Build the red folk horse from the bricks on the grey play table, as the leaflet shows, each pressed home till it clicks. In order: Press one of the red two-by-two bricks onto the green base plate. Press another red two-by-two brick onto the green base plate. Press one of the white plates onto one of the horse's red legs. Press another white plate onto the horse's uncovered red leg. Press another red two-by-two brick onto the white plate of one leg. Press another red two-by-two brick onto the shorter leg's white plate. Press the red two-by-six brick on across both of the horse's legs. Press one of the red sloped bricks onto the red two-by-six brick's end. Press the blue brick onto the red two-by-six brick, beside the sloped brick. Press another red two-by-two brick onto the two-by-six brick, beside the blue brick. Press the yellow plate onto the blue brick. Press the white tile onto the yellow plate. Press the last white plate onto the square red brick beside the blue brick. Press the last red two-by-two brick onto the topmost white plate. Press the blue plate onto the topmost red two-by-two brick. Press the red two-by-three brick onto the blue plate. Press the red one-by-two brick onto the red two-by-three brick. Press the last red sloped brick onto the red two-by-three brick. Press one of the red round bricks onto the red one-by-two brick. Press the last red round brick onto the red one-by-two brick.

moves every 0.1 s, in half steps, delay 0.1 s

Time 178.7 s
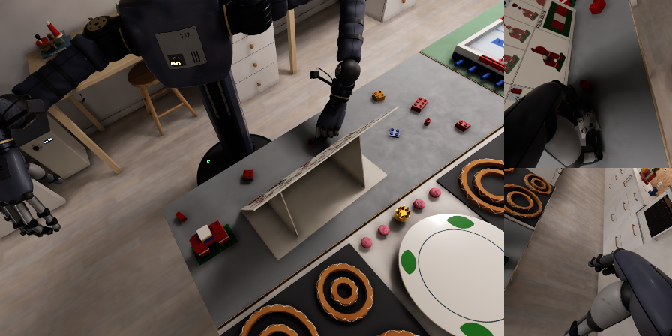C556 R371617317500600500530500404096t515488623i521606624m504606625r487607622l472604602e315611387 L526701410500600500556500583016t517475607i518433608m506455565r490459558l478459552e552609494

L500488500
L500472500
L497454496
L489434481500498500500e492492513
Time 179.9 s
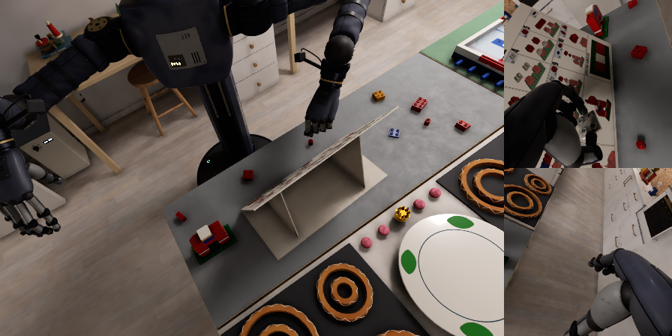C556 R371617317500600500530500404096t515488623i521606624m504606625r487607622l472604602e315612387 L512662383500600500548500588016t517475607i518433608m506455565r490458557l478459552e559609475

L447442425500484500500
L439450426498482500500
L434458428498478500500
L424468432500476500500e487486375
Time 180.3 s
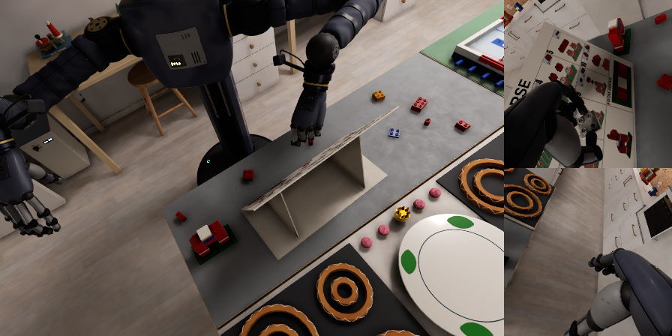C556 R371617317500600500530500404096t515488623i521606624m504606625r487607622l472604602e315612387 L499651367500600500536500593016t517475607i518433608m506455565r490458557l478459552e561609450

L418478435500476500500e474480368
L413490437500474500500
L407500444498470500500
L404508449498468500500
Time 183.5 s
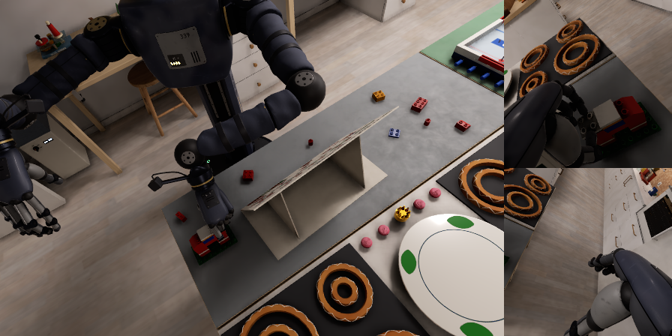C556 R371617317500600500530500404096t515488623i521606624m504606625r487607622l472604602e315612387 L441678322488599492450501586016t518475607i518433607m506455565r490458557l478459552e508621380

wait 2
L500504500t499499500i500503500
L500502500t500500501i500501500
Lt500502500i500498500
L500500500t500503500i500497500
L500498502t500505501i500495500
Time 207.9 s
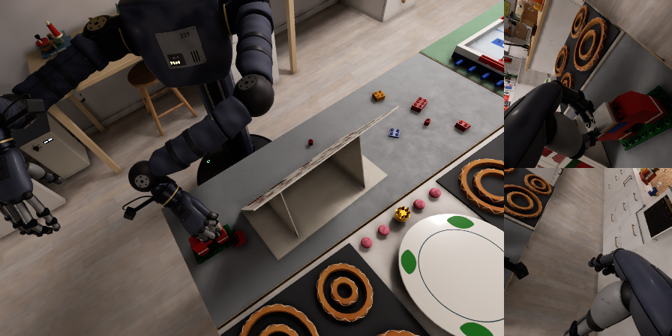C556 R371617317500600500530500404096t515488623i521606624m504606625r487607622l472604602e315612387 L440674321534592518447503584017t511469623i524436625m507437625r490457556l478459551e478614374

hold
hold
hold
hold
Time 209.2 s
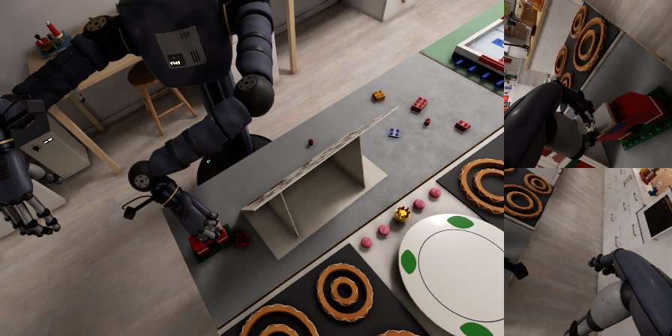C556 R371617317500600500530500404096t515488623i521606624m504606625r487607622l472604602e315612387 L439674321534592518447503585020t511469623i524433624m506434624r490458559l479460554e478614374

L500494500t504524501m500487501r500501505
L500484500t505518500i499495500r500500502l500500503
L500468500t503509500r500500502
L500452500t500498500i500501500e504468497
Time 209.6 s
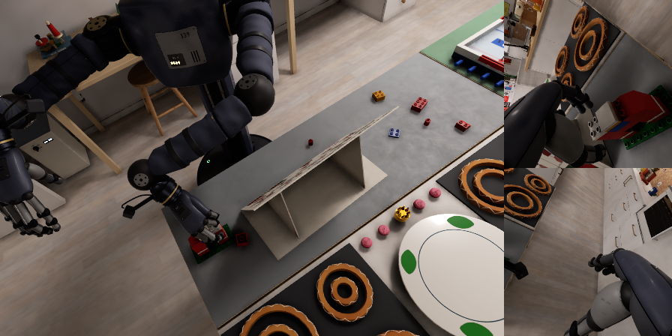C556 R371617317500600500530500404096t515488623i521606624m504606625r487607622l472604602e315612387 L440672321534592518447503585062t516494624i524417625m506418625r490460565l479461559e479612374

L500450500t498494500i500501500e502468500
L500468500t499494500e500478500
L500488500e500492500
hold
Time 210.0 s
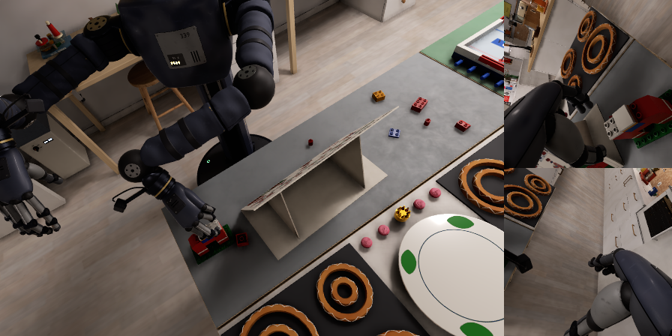C556 R371617317500600500530500404096t515488623i521606624m504606625r487607622l472604602e315612387 L440663321534592518447503585057t515490624i524418625m506417625r490460566l479461560e479607374

hold
hold
Lt499502501i499496501m500505499
Lt500509501i497489501m499518489
Lt500517500i495483500m499532472
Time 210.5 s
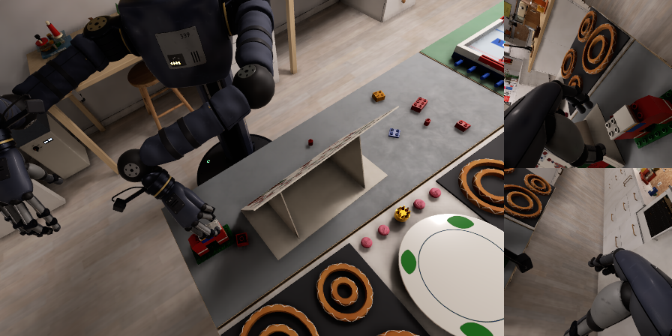C556 R371617317500600500530500404096t515488623i521606624m504606625r487607622l472604602e315612387 L440663321534592518447503585059t515492625i522413626m506425622r490460566l479461560e479607374

Lt500519498i494483498m500532460
Lt500514498i494488497m502519463
Lm502507478
Lm500501491
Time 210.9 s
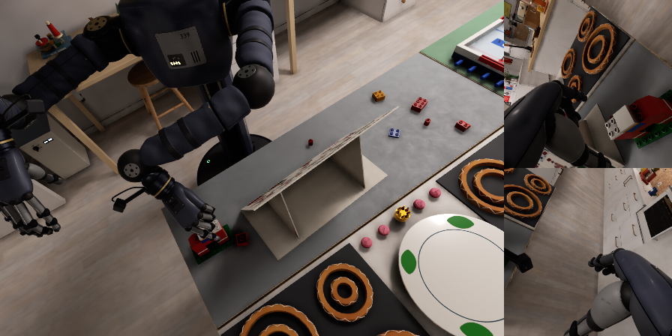C556 R371617317500600500530500404096t515488623i521606624m504606625r487607622l472604602e315612387 L439663321534592518447503585070t515511623i516396624m506456580r490460566l479461560e479607374

Li500499500m500500496
hold
Lm500500499
L502502502t500496501i500509502
L510506499500502500500t500489502i500511502
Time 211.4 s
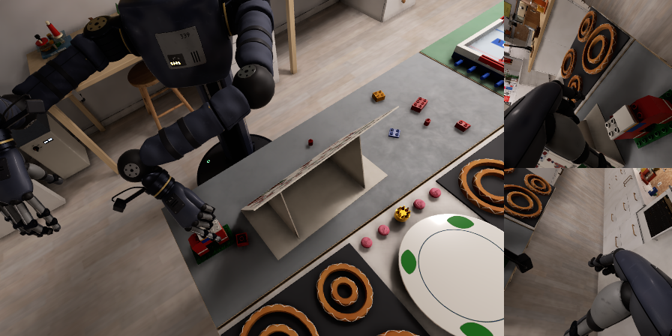C556 R371617317500600500530500404096t515488623i521606624m504606625r487607622l472604602e315612387 L440664321534592518447503585067t515510624i515400625m506456574r490460566l479461560e480607374

L518512498500504502500t500488501i500513501
L524516497501506504500t500487500i500511500
L526518496501508506500t500490500i500511500
L530520496501512508500t500489500i500511500
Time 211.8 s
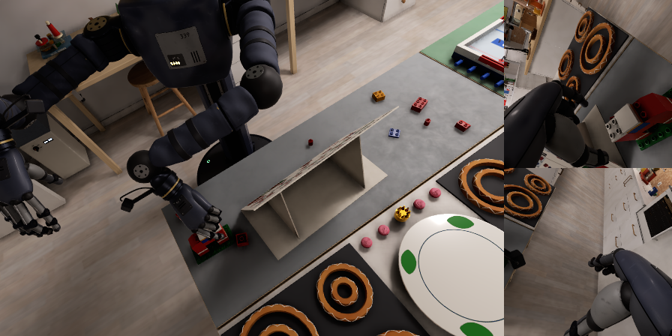C556 R371617317500600500530500404096t515488623i521606624m504606625r487607622l472604602e315612387 L444667320532593517451501587046t515496625i515413626m506456574r490460566l479461560e486608374

L530522496502516512500i500506500
L530524496504518512500t500491500i500507500m500500499r500500499l500500499
L530526496504516512500t500500499i500503500m500501500r499500500l501500500
L528528496504516512500t500498500i500503500r499500500l501500500
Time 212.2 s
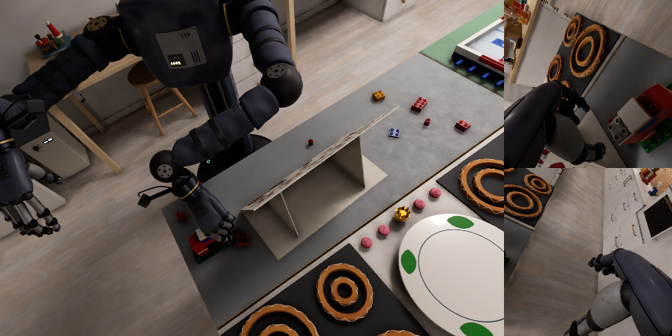C556 R371617317500600500530500404096t515488623i521606624m504606625r487607622l472604602e315612387 L450672319526595515462496592032t515486625i515422626m506456574r490460566l479461559e497611376

L524530497504518512500t500501500i500502500r500500501
L518534498506518511500t501486499i501515498m500500498r500500499l500500499
L514534498506516511500t500497500i499500500m500499500r501500500l500500501e530512510
L510530499503512510500l500500501
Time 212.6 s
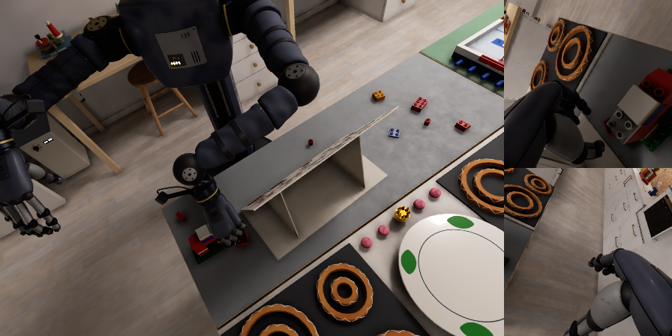C556 R371617317500600500530500404096t515488623i521606624m504606625r487607622l472604602e315612387 L455680319520597516476489596023t516481624i515428625m506457573r490460566l479461560e505614379

L506526499503510506500i499492500l500500501
L502522500503508504500i500497500
L500518500501504504500
L500510500500502502500
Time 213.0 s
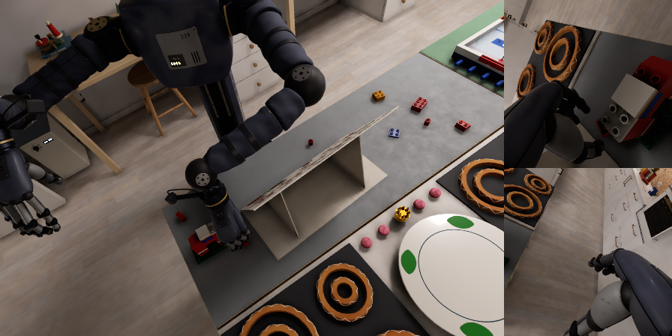C556 R371617317500600500530500404096t515488623i521606624m504606625r487607622l472604602e315612387 L455684319518597517481487597029t515484624i515422625m506456574r491460566l479461560e508617380

hold
hold
L500516500
L500534500
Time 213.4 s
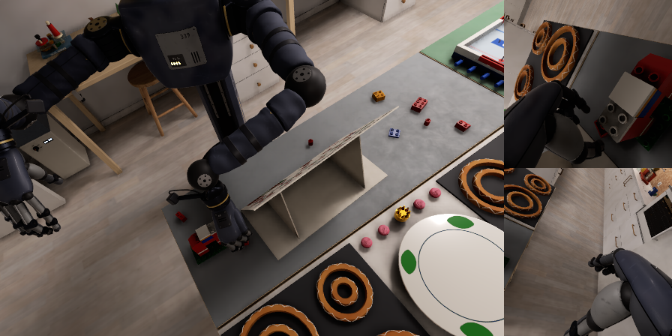C556 R371617317500600500530500404096t515488623i521606624m504606625r487607622l472604602e315612387 L455686318518597517482487597029t515484624i515422626m506456574r491460566l479461560e508618380

L500542502
L500538500
L500526500
L500514500
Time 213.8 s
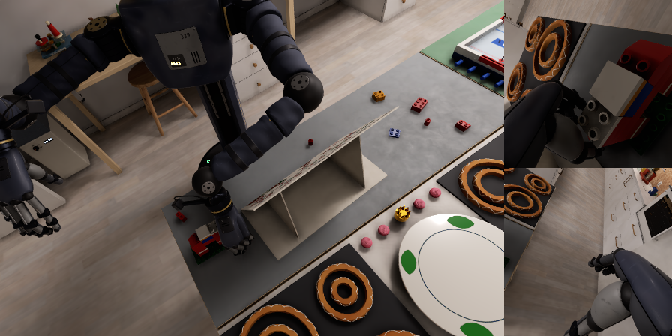C556 R371617317500600500530500404096t515488623i521606624m504606625r487607622l472604602e315612387 L455694319518597517482487597029t515484624i515422626m506456574r491460566l479461560e506622380

L500506500
hold
hold
Lt500494500i500505500
hold
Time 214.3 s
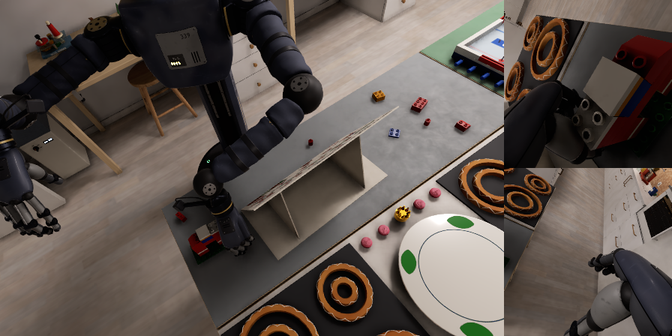C556 R371617317500600500530500404096t515488623i521606624m504606625r487607622l472604602e315612387 L455695318517597517482487597028t515483624i515423626m506456574r491460566l479461560e506623380

Lt500494500i500506500
Lt500495500i500506500
Lt500496500i500506500
Lt500496500i500506500
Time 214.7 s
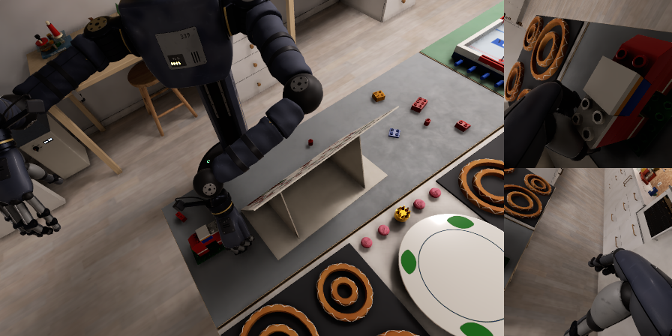C556 R371617317500600500530500404096t515488623i521606624m504606625r487607622l472604602e315612387 L455695318517597517482487597017t515476625i515431626m506456574r491460566l479461560e506623380

Lt500499500i500502500
Lt500492498i501508498m500500499r499500499l500500499
Lt501484496i502515496m500500497r500500497l501500497
Lt502480494i503520493
Lm500500497r500500497l501500497
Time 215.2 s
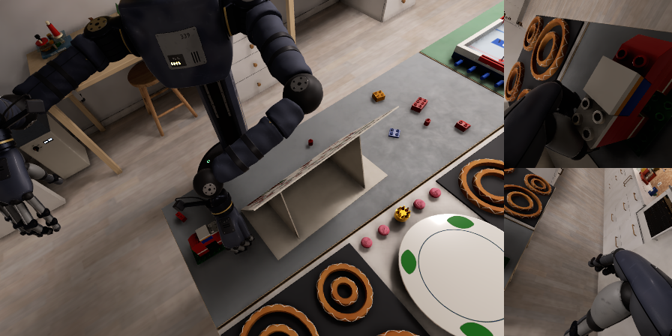C556 R371617317500600500530500404096t515488623i521606624m504606625r487607622l472604602e315612387 L455695318517597517482487597015t515474624i515432626m506456572r490460564l479461558e506623380

Lt501486497i502515496m500500497r500500497l501500497
Lt500491498i501509498m500500497
Lm500500497r500500497l500500498
Lm500500497r500500497l500500498
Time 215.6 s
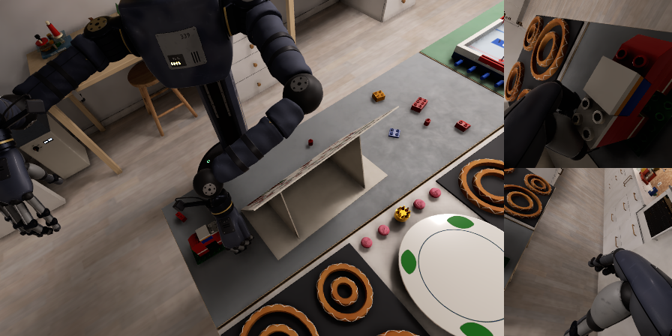C556 R371617317500600500530500404096t515488623i521606624m504606625r487607622l472604602e315612387 L455695318517597517482487597015t515475624i515433625m507456568r491460560l479461555e506623380

L500496502m500500497l500500498
L500490502
L502480500500500502500t501490498m500500497r499499498l500499498e506482499
L502472500501500504500
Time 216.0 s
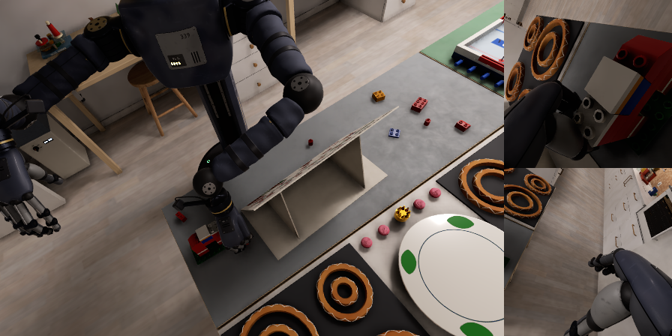C556 R371617317500600500530500404096t515488623i521606624m504606625r487607622l472604602e315612387 L455693319517597517482487597015t515475624i515433625m507456565r491460558l479461553e507621380

L495456491497498510500
L481436476495498519500m500499499r500498499l500499499
L468426460493498525500
L458432445494496529500
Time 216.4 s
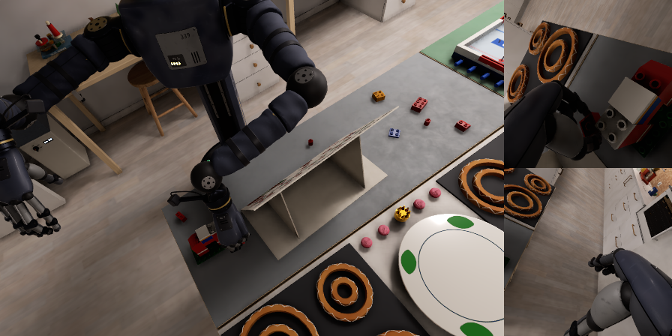C556 R371617317500600500530500404096t515488623i521606624m504606625r487607622l472604602e315612387 L452682315507599514482487598016t515475624i515433625m507455563r490459556l478459551e509617380

L447438441494496529500
L444440443494496529500t501489498i501511498r500499500l500499500e466488489
L449432467492496529500t501490498i501510498e485480494
L458422504492498529500
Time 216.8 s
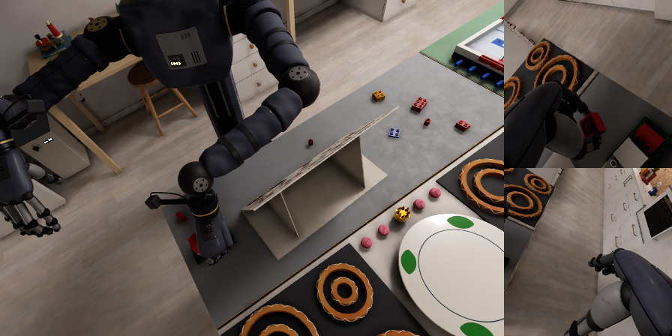C556 R371617317500600500530500404096t515488623i521606624m504606625r487607622l472604602e315612387 L440668303485598510482487598016t515474624i515432626m507455563r490458556l478458551e503614378

L471420540492498529500t501491498
L489430568492496529500t501490498i502511497
L500452585492498529500t501488497i502513496
L506480598494500529500t501486497i502515496e583518545
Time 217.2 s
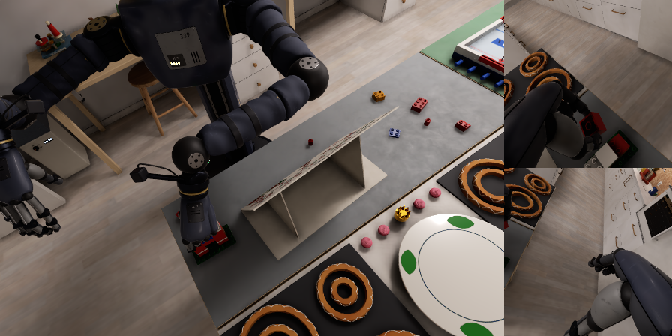C556 R371617317500600500530500404096t515488623i521606624m504606625r487607622l472604602e315612387 L434652312463593503482490598016t515475624i515433626m507455563r490457556l478458551e516613383

L508510600496500529500t502483495i503517495e584528553
L510536598494500531500t502481495i503518495
L511558591494502531500t502479494i503520494
L512568583496502529500
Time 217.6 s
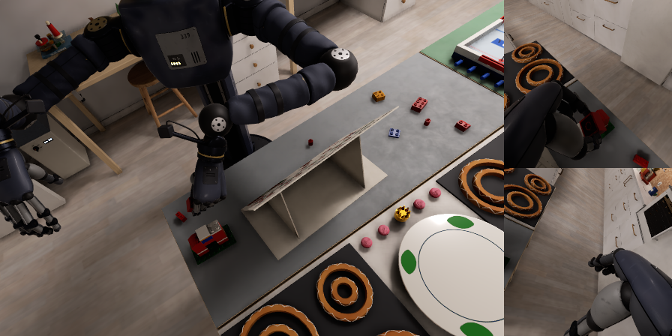C556 R371617317500600500530500404096t515488623i521606624m504606625r487607622l472604602e315612387 L435655333443582498484492598015t515474624i515433625m507455563r490457556l478458551e533622396

L513576579496504529500t501483496i503518495
L512578575496506531500t501489497i502512497r499499499
L514580571496506531500t500492498i501510498e542556585
L514582569496506529500i501510498e532552584
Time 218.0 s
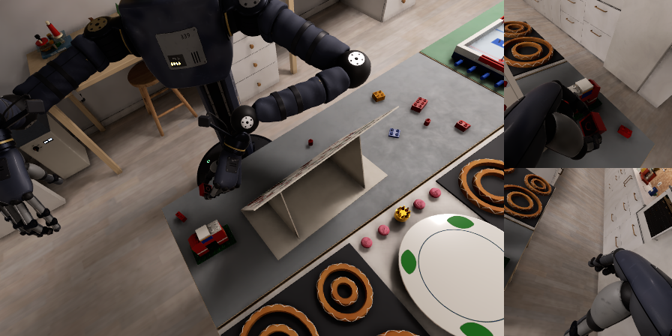C556 R371617317500600500530500404096t515488623i521606624m504606625r487607622l472604602e315612387 L437671350426568497489492599015t515474624i515433625m507455563r490457556l478458551e543636413

L511578565496506527500e523552582
L508570557497506525500t501490498
L506560544499506520500
L506546525498504512500
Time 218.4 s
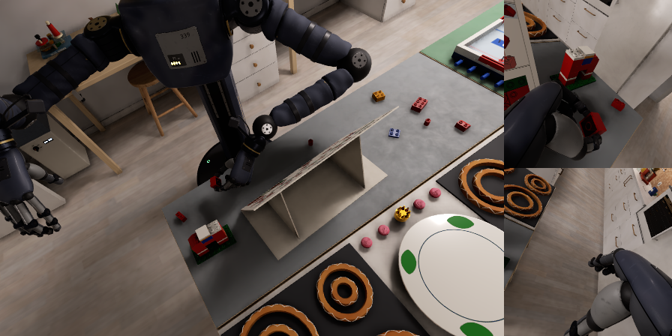C556 R371617317500600500530500404096t515488623i521606624m504606625r487607622l472604602e315612387 L438686364415552499495493600016t515475624i515433626m507455563r489456556l478458551e547646429

L504530512499502506500
L500512502
hold
hold
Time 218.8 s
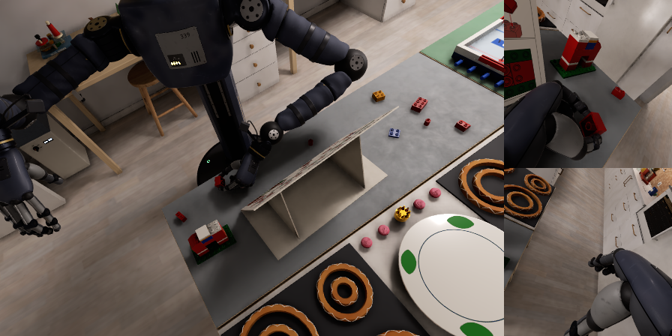C556 R371617317500600500530500404096t515488623i521606624m504606625r487607622l472604602e315612387 L439691366412548500497493600016t515475624i515432626m507455563r489456556l478458551e546649432

L500500500
L500504500500500502500
L500508500499500504500
L500510500499498504500
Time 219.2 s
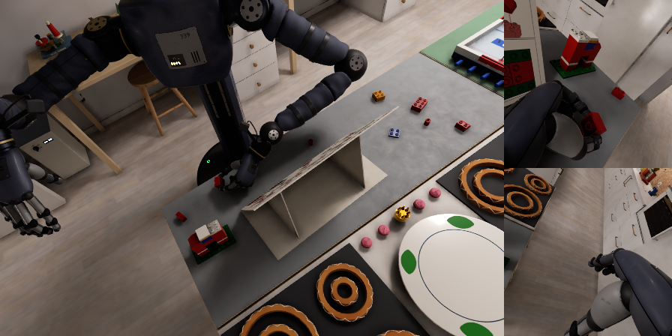C556 R371617317500600500530500404096t515488623i521606624m504606625r487607622l472604602e315612387 L439692366412547500497493600016t515475624i515432626m507455563r489456556l478458551e546650433

L500512500
L500510500
L500508500
L500506502t500490498i502511497
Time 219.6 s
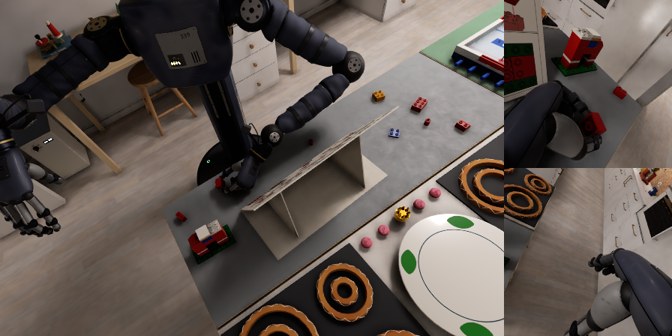C556 R371617317500600500530500404096t515488623i521606624m504606625r487607622l472604602e315612387 L439694366411546499496494600016t515475624i515432626m507455563r489456556l478458551e545652434

L502508502t500488497i502513496
L506508501t501485497i503515496
L508510501t501483496i502516495
L508510501502500502500t502481495i503518495
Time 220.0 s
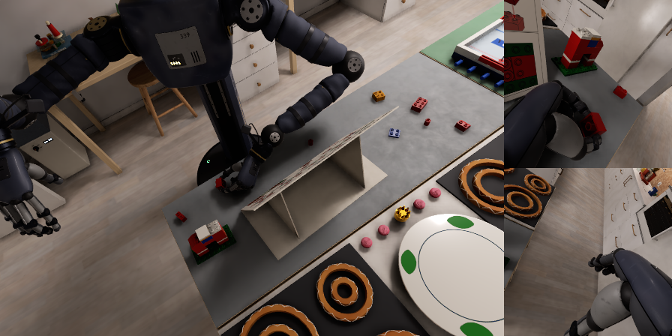C556 R371617317500600500530500404096t515488623i521606624m504606625r487607622l472604602e315612387 L439694366411546499496495600016t515475624i516433625m507455563r490457555l478458551e545652434

Lt502479494i503520494
hold
Lt502480494
hold
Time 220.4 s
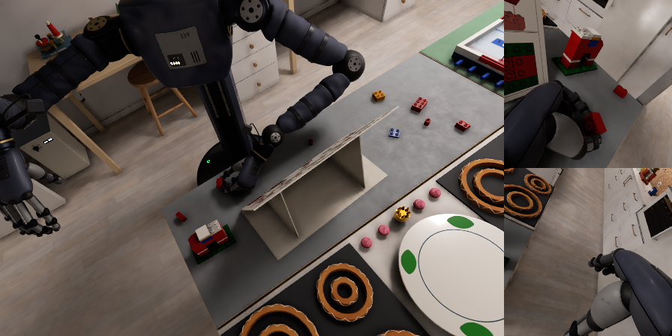C556 R371617317500600500530500404096t515488623i521606624m504606625r487607622l472604602e315612387 L440694366411547500497495600015t515474624i516433626m507455563r490456555l479458550e545652434

hold
Lt501490498i501511497
L506506501t500501500i500501500
Lt500502500i500499500
L504504499t500502500i500497500
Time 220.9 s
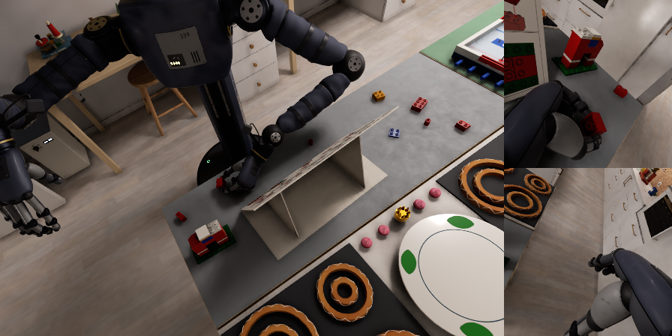C556 R371617317500600500530500404096t515488623i521606624m504606625r487607622l472604602e315612387 L440694366412547500497494600018t515476624i516432626m507455563r490456555l478458550e546651434

L504502499t500503500i500496500
L502500500t500507500i500492500m500501503r500501502l500501502
L502498500t500511500i499489500m500501507r501503504l501503504
L502492500t500508500m500502507r500501505l500502506
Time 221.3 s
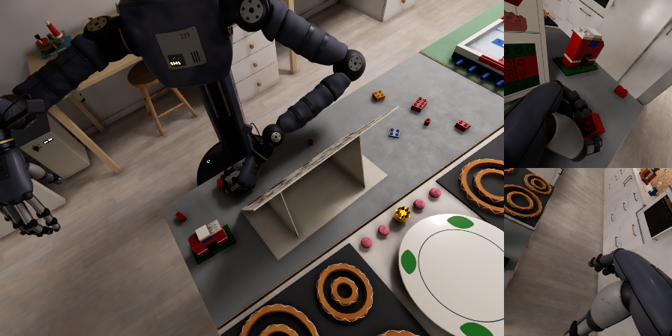C556 R371617317500600500530500404096t515488623i521606624m504606625r487607622l472604602e315612387 L440694366411546500496494600025t515481624i516426626m507456564r490457557l478459551e546651434

L502484500m500501507r500503505l500501505
L500476500m500500505r500501506l500500506
L497464496499502496500l501501503
L496452486499502490500l500500502
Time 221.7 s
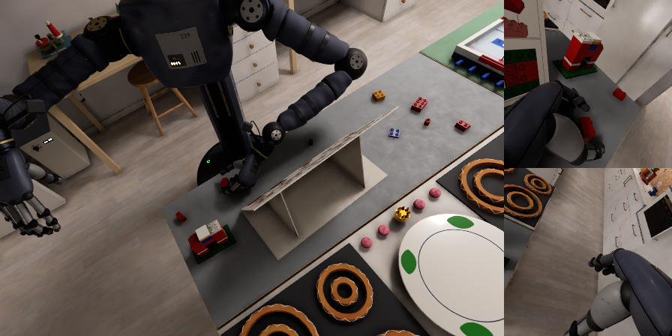C556 R371617317500600500530500404096t515488623i521606624m504606625r487607622l472604602e315612387 L440690366411546500496493600034t515487624i515419626m507457573r490460564l478461559e547648432

L491442465499502480500r500500501
L484436444500504468500r500500501
L478436432501506462500l501500500
L478438430501506462500
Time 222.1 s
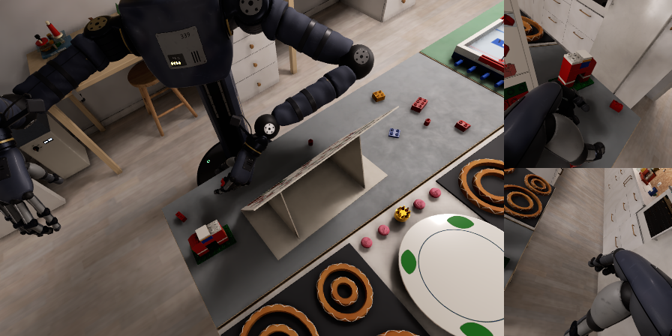C556 R371617317500600500530500404096t515488623i521606624m504606625r487607622l472604602e315612387 L438678357421562501498495600034t515487624i515419626m507456574r490460566l478461559e545634415

L478436430499504462500
L479432436499502462500
L478426446499502462500
L476420461499502462500
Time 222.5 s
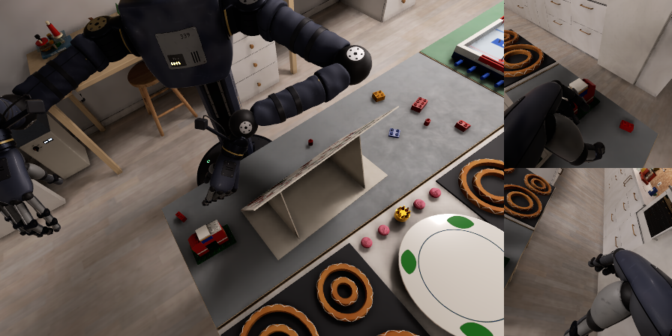C556 R371617317500600500530500404096t515488623i521606624m504606625r487607622l472604602e315612387 L434662341445584503499495600034t515487624i515419626m507456574r490460566l479461559e535620397

L478414489499500462500
L484414516499498462500
L492424544499498462500
L499442563499498462500
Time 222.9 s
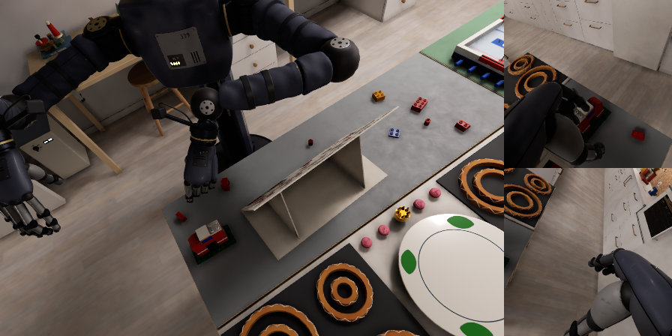C556 R371617317500600500530500404096t515488623i521606624m504606625r487607622l472604602e315612387 L431647342468595503498497600034t515487624i515419626m507456574r490460566l479461559e524604387

L506482574499498462500e459444483
L512522575501498462500e462456485
L517552564501496462500e455470482
L515570550501496462500e446490475
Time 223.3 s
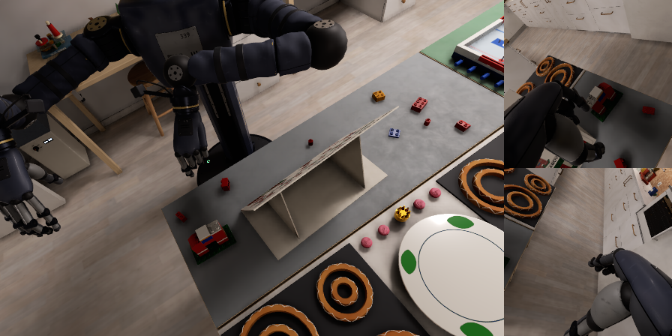C556 R371617317500600500530500404096t515488623i521606624m504606625r487607622l472604602e315612387 L434645357496600501495498600034t515487624i515419626m507456574r490460566l479461559e515594384

L509580537503498461500e437508470
L506588527503498461500e425522468
L500592518501498462500e415522469
L497592510501498464500e410526474
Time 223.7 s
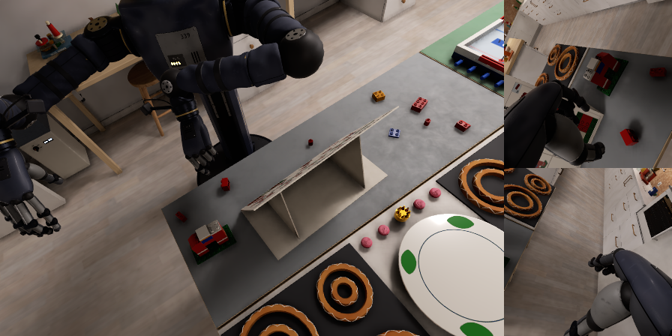C556 R371617317500600500530500404096t515488623i521606624m504606625r487607622l472604602e315612387 L437666365529596503493499600034t515487624i515419626m507456574r490460566l479461559e499597377

L497588505501498464500e412538480
Re496494501 L496582503502498467500e419546485
L496566501503500475500e440542492
L498544500502500486500e463530497
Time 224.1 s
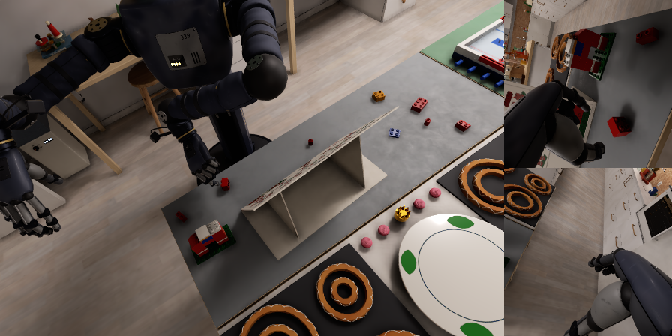C556 R371617317500600500530500404096t515488623i521606624m504606625r487607622l472604602e315611387 L437683366551586504491500600034t515487624i515419626m507456574r490460566l479461559e482606374

L500524502e486516498
hold
hold
hold
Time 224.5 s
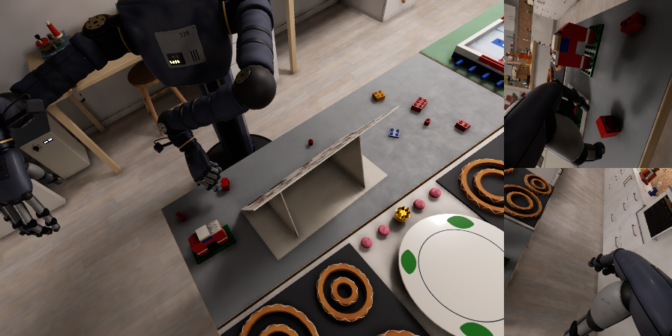C556 R371617317500600500530500404096t515488623i521606624m504606625r487607622l472604602e314611387 L438686366553585505491500600034t515487624i515419626m507456574r490460566l479461559e480608374

L504514501500504500500t501496500i500504500
L508530503500506500500t501495500i500505500
L506536503
L504534501t500496500i500506500
